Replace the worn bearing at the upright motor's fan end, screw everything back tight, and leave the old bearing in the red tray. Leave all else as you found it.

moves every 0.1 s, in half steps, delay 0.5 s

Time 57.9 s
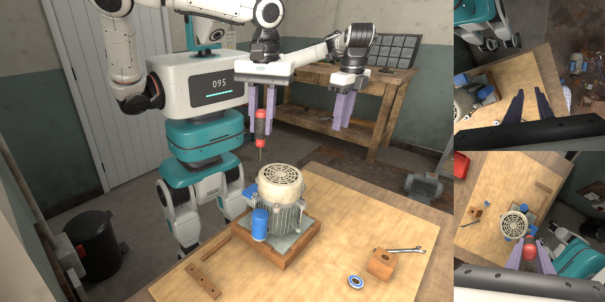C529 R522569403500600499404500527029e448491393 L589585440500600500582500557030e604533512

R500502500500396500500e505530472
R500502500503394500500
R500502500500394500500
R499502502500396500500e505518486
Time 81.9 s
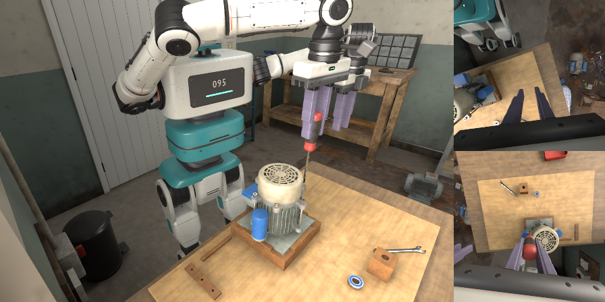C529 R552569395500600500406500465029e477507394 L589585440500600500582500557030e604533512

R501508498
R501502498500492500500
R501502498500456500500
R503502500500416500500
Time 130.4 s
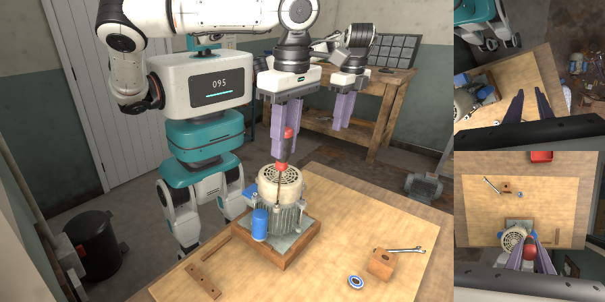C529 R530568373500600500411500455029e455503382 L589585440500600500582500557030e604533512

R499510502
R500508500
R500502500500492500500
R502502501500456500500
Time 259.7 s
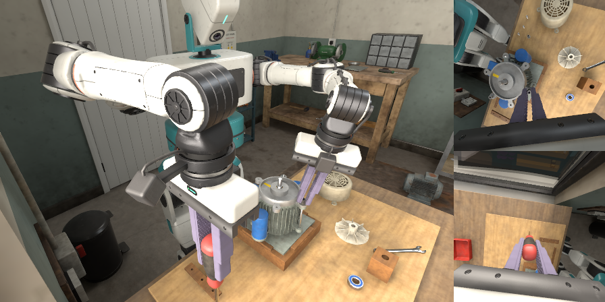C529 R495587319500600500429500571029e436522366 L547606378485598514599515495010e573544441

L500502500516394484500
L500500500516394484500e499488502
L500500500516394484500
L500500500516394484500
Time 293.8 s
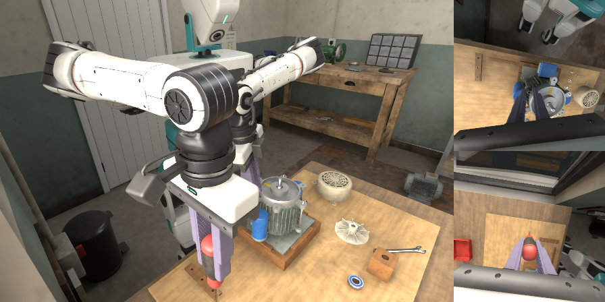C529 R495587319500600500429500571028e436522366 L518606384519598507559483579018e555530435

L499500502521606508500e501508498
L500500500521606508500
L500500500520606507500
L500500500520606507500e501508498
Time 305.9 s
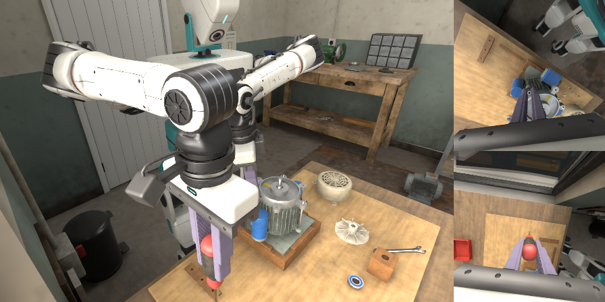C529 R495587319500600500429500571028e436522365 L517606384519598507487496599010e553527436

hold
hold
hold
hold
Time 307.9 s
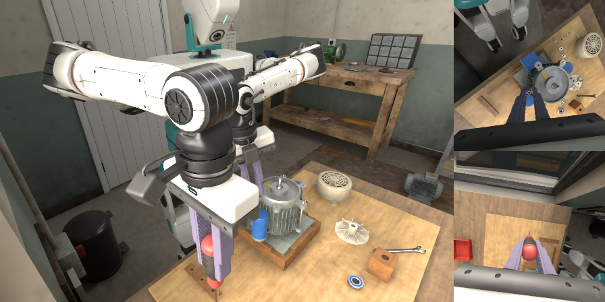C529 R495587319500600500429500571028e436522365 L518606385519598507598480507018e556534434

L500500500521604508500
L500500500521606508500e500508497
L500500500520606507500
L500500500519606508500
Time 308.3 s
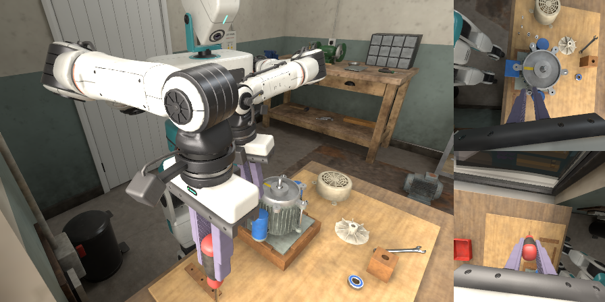C529 R495587319500600500429500571028e436522365 L518606385519598507572491431018e556536434

L500500500521606508500e502502501
L501500498521606508500
L500500500520606507500
L500500500520606507500
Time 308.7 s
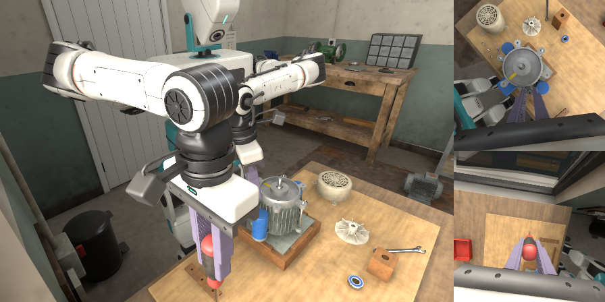C529 R495587319500600500429500571028e436522365 L518606384520598507500507400018e557538434

L500500500521606508500e500502500
L500500500521606508500
L500500500521606508500
L500500500519598508491
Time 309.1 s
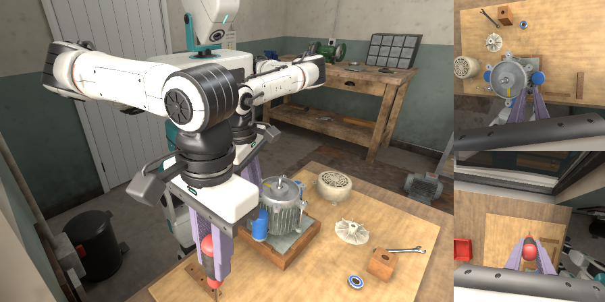C529 R495587319500600500429500571028e436522365 L518606384520598507428519434018e557539434

L500500500511560505500
L500500500504520501500
L500500500
L500500500500500500500
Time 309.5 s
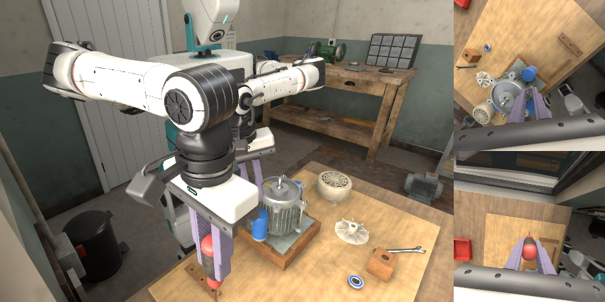C529 R495587319500600500429500571028e436522365 L518606384520598507402519510018e557541433

hold
L502500501498492499500
L502500501491454496500e500488503
L502500501483416493500
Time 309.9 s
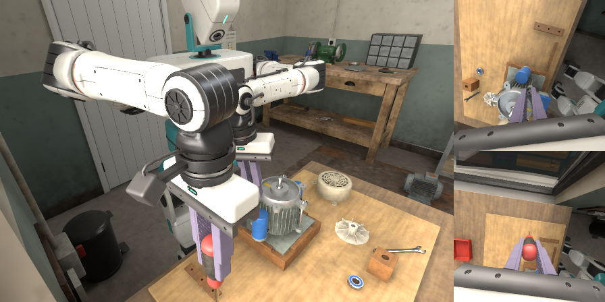C529 R495587319500600500429500571028e436522365 L517606384520598507408516537010e557542433

L502500501480398493500
L503500500479394492500
L503500500480394491500e497492500
L503500500480394491500
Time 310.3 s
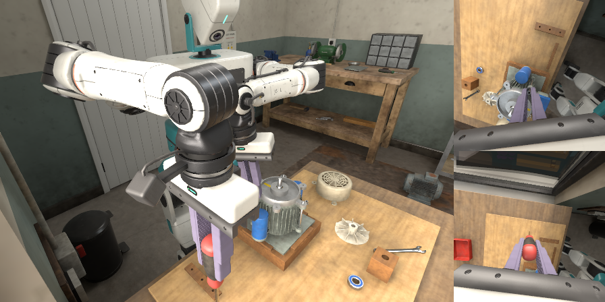C529 R495587319500600500429500571028e436522365 L517606384519598507404517522010e557541433

L503502500480394491500
L503502500480394491500e496492499
L503502500480394491500
L502502501480394491500e496486502
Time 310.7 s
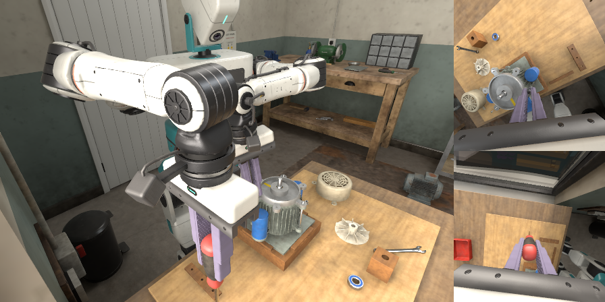C529 R495587319500600500429500571028e436522365 L517606384519598507419519445010e557540434

L502502501479394492500
L502502501479394492500
L502500501481394492500
L502500501481394492500e494488501
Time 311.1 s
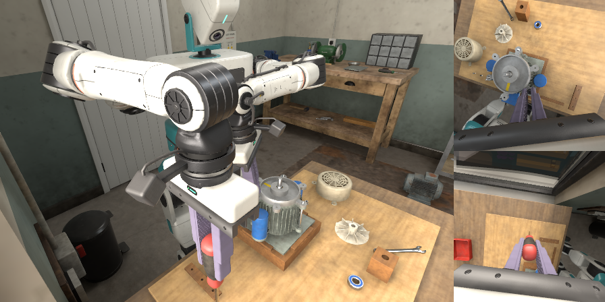C529 R495587319500600500429500571028e436522365 L517605384519598507486510401010e557538434

L502500501479394492500
L502500501479394492500
L502500501480394491500e494490501
L502500501480394491500
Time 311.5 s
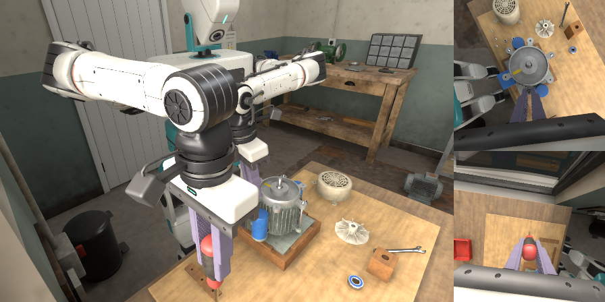C529 R495587319500600500429500571028e436522365 L517606384519598507562493422010e557537434

L502500501480394491500e493484503
L502502501479394492500
L502502501479394492500
L502502501480394493500e494488501
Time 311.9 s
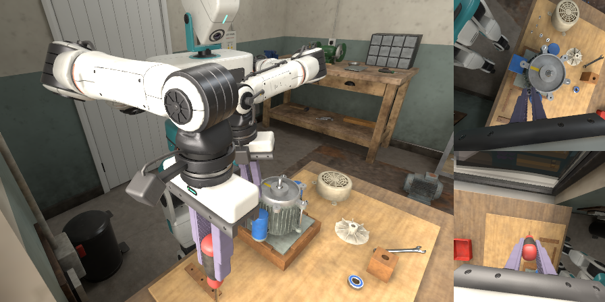C529 R495587319500600500429500571028e436522365 L517606384519598507598481493010e556534434

L502502501481394492500
L502502501480394491500e489482502
L502502501480394491500
L502502501481400492500
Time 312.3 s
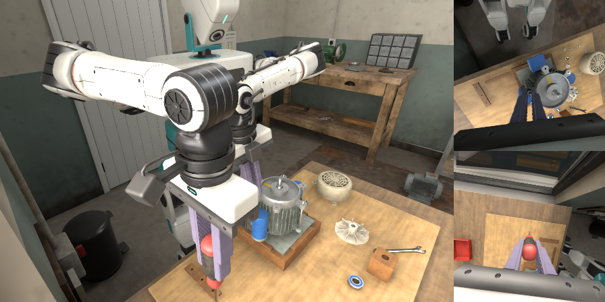C529 R495587319500600500429500571028e436522365 L517605384519598506570482569010e556531435

L502502501489438495500
hold
L502500501500498500500
hold
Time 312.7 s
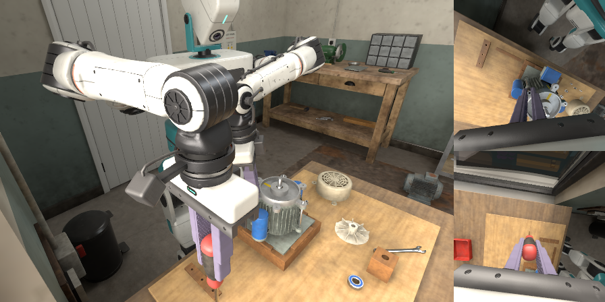C529 R495587319500600500429500571028e436522365 L517605384519598507497494600010e554528436

L502500501500500500508
hold
hold
hold
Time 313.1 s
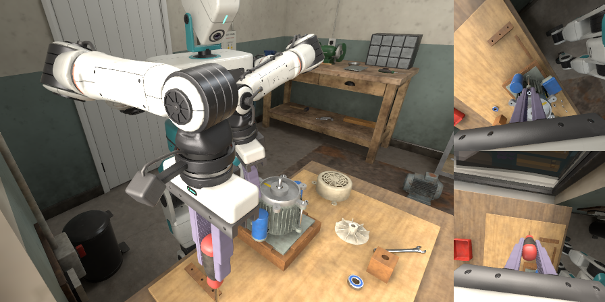C529 R495587319500600500429500571028e436522365 L517606384519598507469499595010e553527436

L500500500502510501500
L498500499508546503500e500500500
L500500500517586504500
L500500500520604507500
L500500500521606508500e507516497
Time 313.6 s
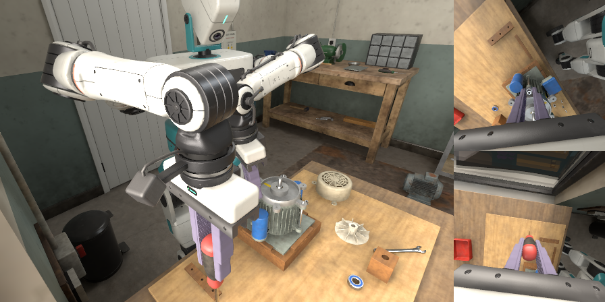C529 R495587319500600500429500571028e436522365 L518606385519598507469499595018e554527436

L500502500521606508500
L498500499521606508500
L500500500521604508500e502510497
L500500500521604508500
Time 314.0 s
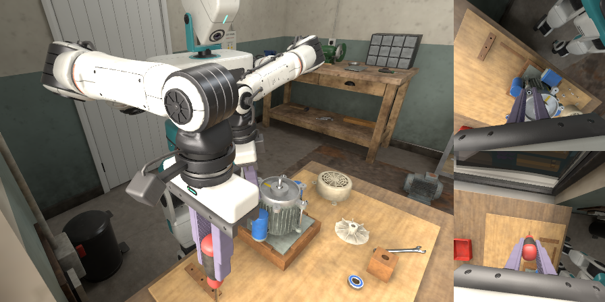C529 R495587319500600500429500571028e436522365 L518606384520598506523489597018e555529435

L499500502520606507500
L500500500520606507500e504508501
L500500500521606508500
L500500500521606508500
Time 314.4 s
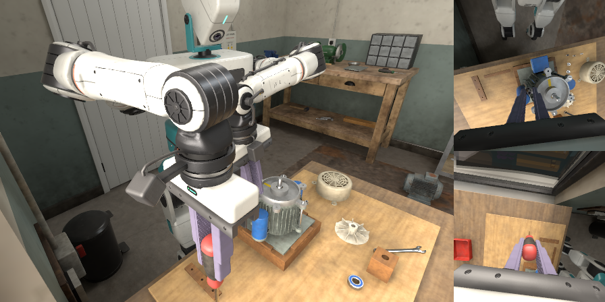C529 R495587319500600500429500571028e436522366 L518606384519598507586480547018e556532435

L500500500520606507500e501508498
L500500500520606507500
L500500500521606508500
L500500500521606508500e501506498
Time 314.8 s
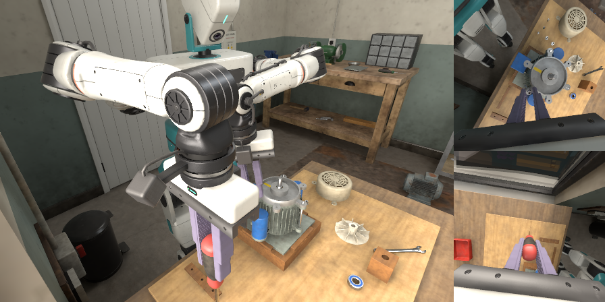C529 R495587319500600500429500571028e436522365 L518606384519598507593484467018e556535434

L500500500520606507500
L500500500520606507500
L500500500521606508500e502504501
L500500500521606508500
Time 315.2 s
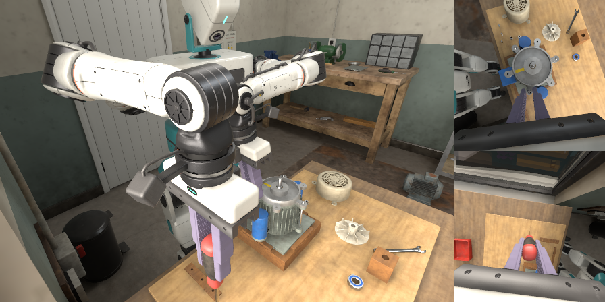C529 R495587319500600500429500571028e436522366 L518606384519598507540499408018e557538434

L500500500521606508500
L500500500521606508500
L500500500520606507500e502502501
L500500500519606508500
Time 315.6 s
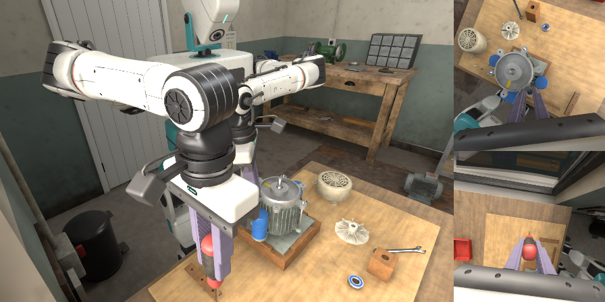C529 R495587319500600500429500571028e436522365 L518606384519598507460514409018e557539434

L500500500521606508500
L500500500520598507491e500502500
L500500500511560505500
L502500501503520502500
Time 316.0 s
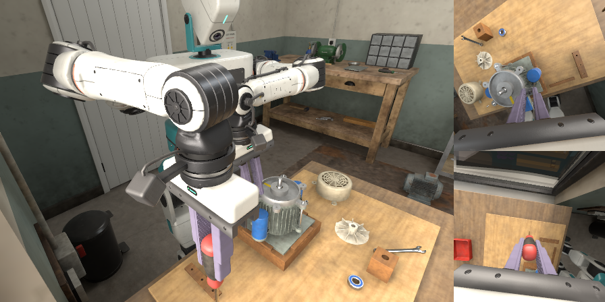C529 R495587319500600500429500571028e436522366 L518606384520598507407521470018e557540433

hold
L500500500498492499500
L500500500491454496500
L500500500483414493500
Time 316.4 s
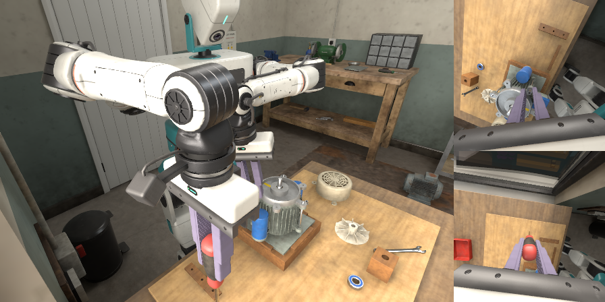C529 R495587319500600500429500571028e436522366 L518606384519598507408516536018e557541433

L501500498481398492500e497492500
L501500498481396492500
L503500500479394492500
L503500500477394491500e502494501
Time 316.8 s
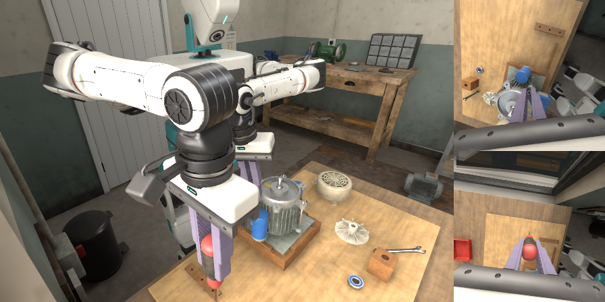C529 R495587319500600500429500571028e436522366 L518606385519598507404517522010e558541433

L503502500480394491500
L503502500480394491500e496486502
L503502500480394491500
L502502501480394491500
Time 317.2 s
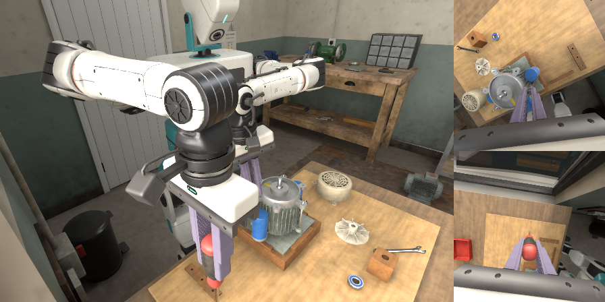C529 R495587319500600500429500571028e436522365 L517606384519598507419519445011e558540434

L502502501480394491500
L502502501481394492500e496488502
L502500501480394493500
L502500501479394492500
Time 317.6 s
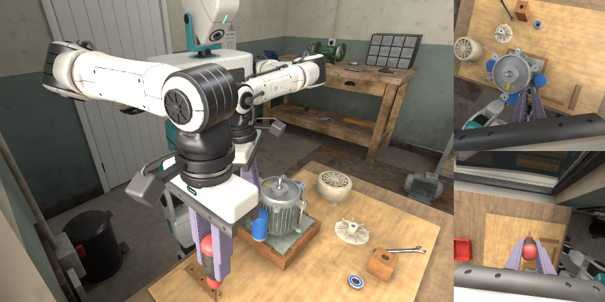C529 R495587319500600500429500571028e436522365 L517605384519598507486509401010e557538434

L502500501480394491500
L502500501480394491500e494488501
L502500501479394492500
L502502501479394492500
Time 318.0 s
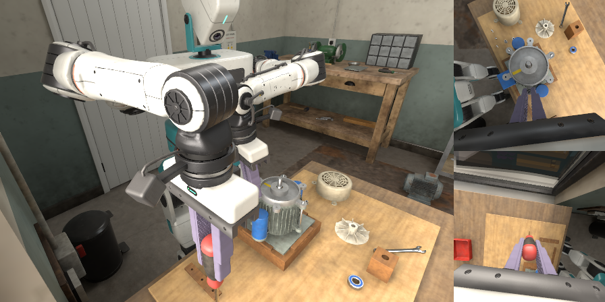C529 R495587319500600500429500571028e436522365 L517606384519598507562494422010e557536434

L502502501481392492500e493484503
L502502501481394492500
L502502501480394491500
L502502501480394491500
